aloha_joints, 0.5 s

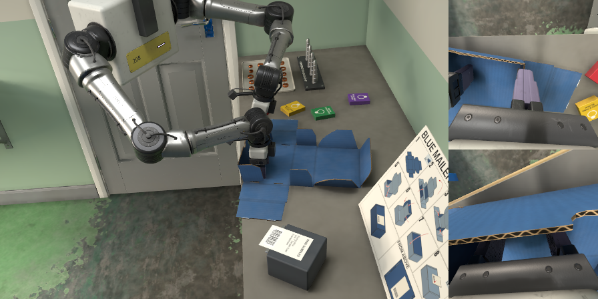R joints 56 15 -70 76 56 -91 30, 562 -52 835, 0 0 -100, -42 91 0, 64. L joints 78 27 -97 97 94 -79 92, 470 69 912, -25 -11 -96, -42 91 0, 0. Torso joints 360. Base. Camera 1242 -997 1776, -53 61 -59, 80 59 -11
[1.368, 0.478, -1.687, 1.685, 1.644, -1.371, 1.612, 0.00, 0.982, 0.261, -1.225, 1.321, 0.982, -1.580, 0.524, 0.68, 0.360, 0.000, 0.000, 0.000]

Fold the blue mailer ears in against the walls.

[1.398, 0.480, -1.713, 1.782, 1.596, -1.354, 1.716, 0.28, 0.974, 0.260, -1.229, 1.308, 0.976, -1.565, 0.517, 0.68, 0.360, 0.000, 0.000, 0.000]
